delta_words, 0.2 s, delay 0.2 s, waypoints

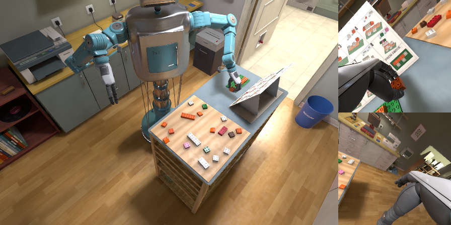R -258 657 618, 0 100 0, 26 0 -96, 96, tips 15 -12 123, 21 106 124, 4 106 125. L 451 1034 1000, -1 100 0, -68 -1 73, 27, tips 15 -25 124, 24 -67 126, 6 -68 125. Base. Camera 1099, -1 80 61, 100 1 0

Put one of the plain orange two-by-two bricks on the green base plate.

R away 1 tipaway 0 L right 40 down 20 away 55 cw 2 close 14t501490498i499506499m500504499 B500500500
